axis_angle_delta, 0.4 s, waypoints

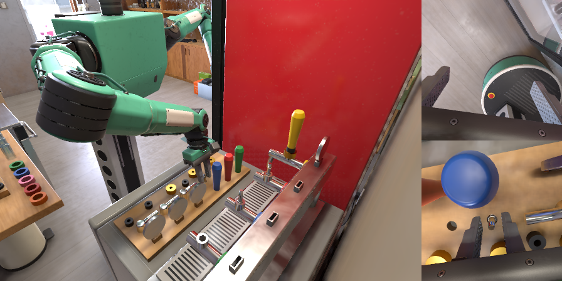R 476 -125 889, 19 -5 -98, -24 -97 0, 26. L 245 481 832, 1 -1 -100, 48 -88 1, 110. Base. Camera 780 -648 1431, -39 74 -55, 88 47 -1

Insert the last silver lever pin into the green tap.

right position: 0.0 -0.1 0.0; gripper: 0.0
left position: 0.0 0.0 0.0
base: 0.0 0.0 0.0
